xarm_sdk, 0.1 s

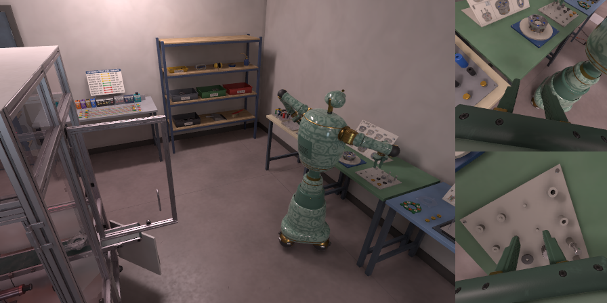R 461 -244 934, 0 0 -100, 97 -25 0, 41. L 184 463 1079, 39 -66 -65, -86 -51 0, 40. Base. Camera -1528 -1557 2198, 35 80 -49, 92 -40 0
right.set_servo_cartesian([460.9, -243.8, 933.8, -180.0, -0.1, 75.2])
right.set_gripper_position(315)
left.set_servo_cartesian([183.7, 463.0, 1078.5, 179.9, -49.8, -59.5])
left.set_gripper_position(308)
base.move(0.0, 0.0, 0.0)

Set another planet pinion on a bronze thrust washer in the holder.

right.set_servo_cartesian([466.0, -292.8, 929.4, -180.0, -0.1, 84.2])
right.set_gripper_position(339)
left.set_servo_cartesian([183.7, 463.2, 1078.3, 179.9, -49.7, -59.5])
